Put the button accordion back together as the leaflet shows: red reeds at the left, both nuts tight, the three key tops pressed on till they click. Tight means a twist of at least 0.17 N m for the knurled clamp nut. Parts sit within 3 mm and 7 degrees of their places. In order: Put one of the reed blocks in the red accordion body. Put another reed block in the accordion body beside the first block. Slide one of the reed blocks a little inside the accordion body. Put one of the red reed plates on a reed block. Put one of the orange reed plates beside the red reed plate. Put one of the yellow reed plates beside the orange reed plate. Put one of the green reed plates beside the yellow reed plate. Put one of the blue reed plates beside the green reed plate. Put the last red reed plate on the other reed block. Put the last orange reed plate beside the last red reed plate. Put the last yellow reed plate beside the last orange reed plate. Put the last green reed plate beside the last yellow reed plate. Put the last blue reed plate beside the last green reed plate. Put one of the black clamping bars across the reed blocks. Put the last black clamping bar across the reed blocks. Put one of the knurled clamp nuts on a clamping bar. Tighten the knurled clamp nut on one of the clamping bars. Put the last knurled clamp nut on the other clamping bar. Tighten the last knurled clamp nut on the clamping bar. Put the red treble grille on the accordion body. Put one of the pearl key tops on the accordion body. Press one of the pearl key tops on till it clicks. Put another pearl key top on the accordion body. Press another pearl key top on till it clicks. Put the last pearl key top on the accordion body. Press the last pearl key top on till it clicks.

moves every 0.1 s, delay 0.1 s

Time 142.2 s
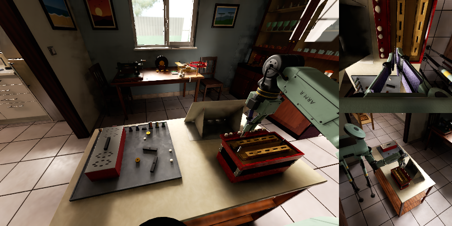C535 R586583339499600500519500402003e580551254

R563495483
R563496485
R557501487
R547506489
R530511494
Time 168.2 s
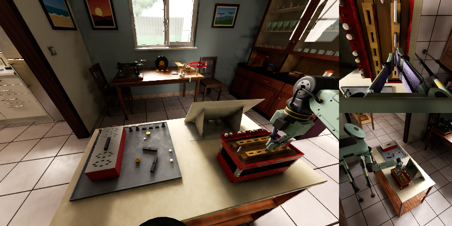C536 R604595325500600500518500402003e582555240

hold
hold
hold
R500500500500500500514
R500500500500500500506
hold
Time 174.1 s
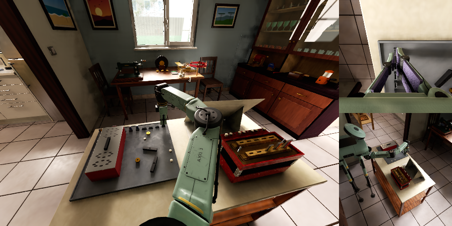C535 R488630404500600500519500402003e533567326

R503471497
R510456489
R518451479e521477483
R525450472
R529454468
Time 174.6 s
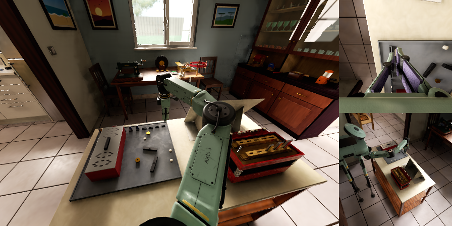C535 R493611398500600501519501402003e537558321

R533459465
R537465462
R541477460
R545487458
R548492456
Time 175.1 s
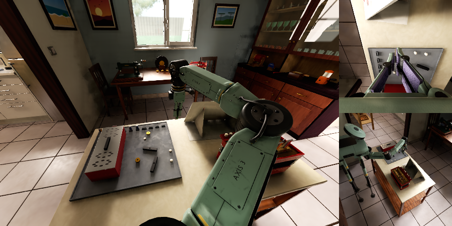C535 R512594379500600501519501402003e555547303

R550493456
R551493458
R550494460e526504454
R551494461
R552494462
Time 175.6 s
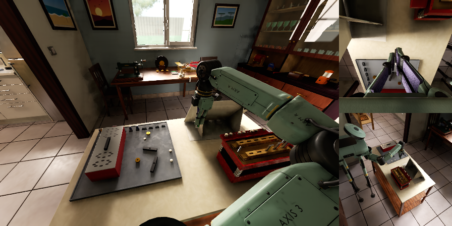C536 R538590356500600501519501402003e572547277

R554494463
R553494465
R555494466499501500500
R555494468
R556495469
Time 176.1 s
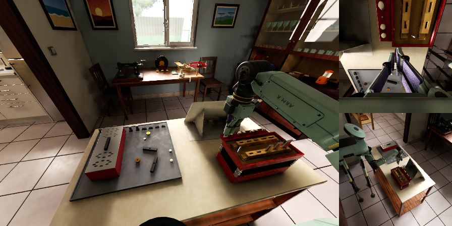C535 R566587338500600500518500402003e579549253

R557496470
R550501474
R542507479
R528513487e498498486
R514515494e498497491
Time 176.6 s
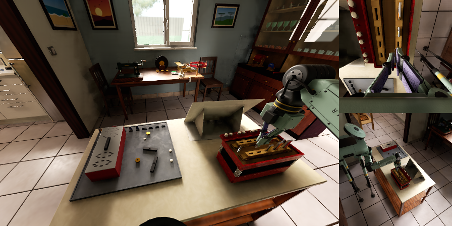C535 R592587324499600500518500402003e581553239

R505510498e499499495
hold
hold
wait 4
R500502500
R501504500
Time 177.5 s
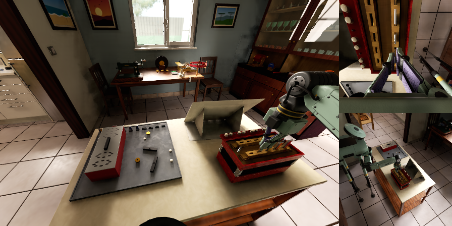C535 R594590323500600500518500402003e580552236

R501505500
R501506500
R501506500
R500506500
R500506500
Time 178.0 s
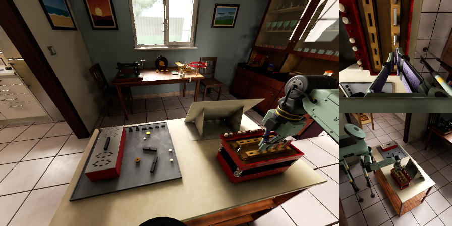C536 R594593323500600500518500402003e581553236

R500506500
R500506500
R500506500
R500504500
R500502500
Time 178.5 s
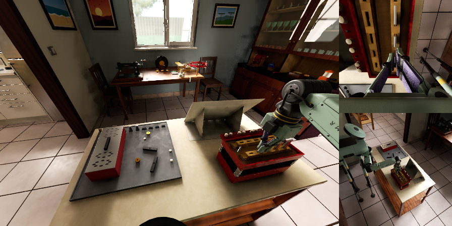C536 R594596323500600500518500402003e581555236

hold
hold
R500500500500500500514
R500500500500500500506
hold
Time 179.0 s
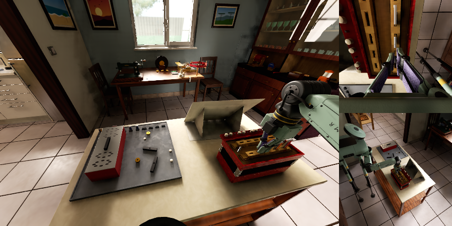C536 R594597323500600500518500402008e581555235

hold
hold
hold
hold
R499484500
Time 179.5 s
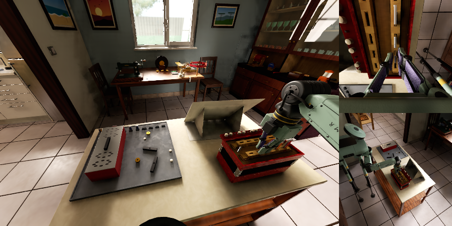C536 R594597323500600500518500402012e581555235

R496469502500500500505
R482470509
R466484516
R453496523
R445504526500500500497
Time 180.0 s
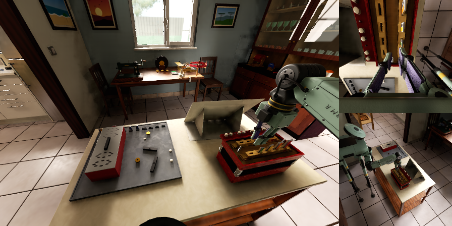C536 R584586328500600500518500402017e580549239

R443508527
R443509527
R443509526e498502535
R443508526500499501500e499511541
R441509528e495509545
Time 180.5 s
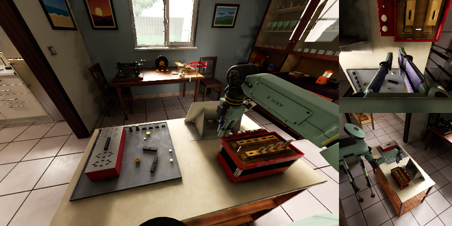C535 R554590342501600500518500402014e578546254

R443509528e489501543
R442508527e485496542
R442508527e481496544
R443509527
R444509527
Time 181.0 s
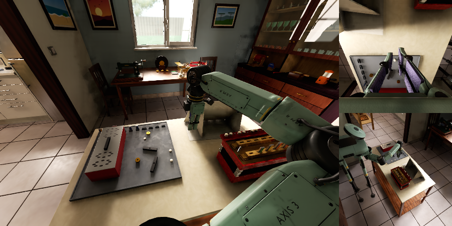C535 R523595357500600499519499402014e571547279

R444510527
R444511527
R443513527
R443514527
R444515527
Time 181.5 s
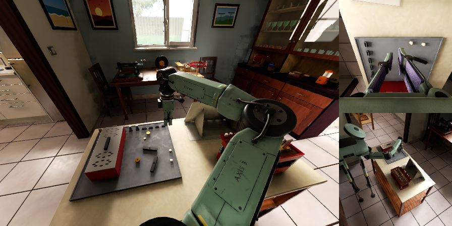C536 R493601371500600499519499402014e555546302

R443516527
R445516527e456513534
R445516527e453515532
R443517527501499500500e448516529
R446517526
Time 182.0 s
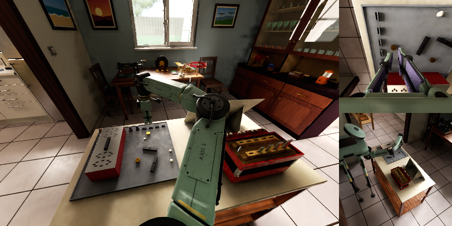C536 R463609385500600499519499402014e531552322

R453519523
R462521520
R476521513
R488518507
R497510503
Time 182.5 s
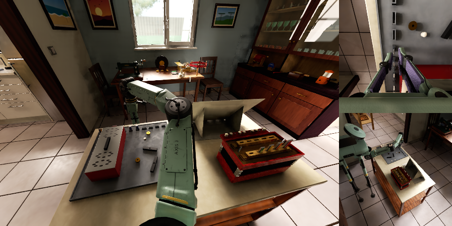C536 R443619394501600499519499402014e507560331

R500504501
hold
hold
hold
R500512501
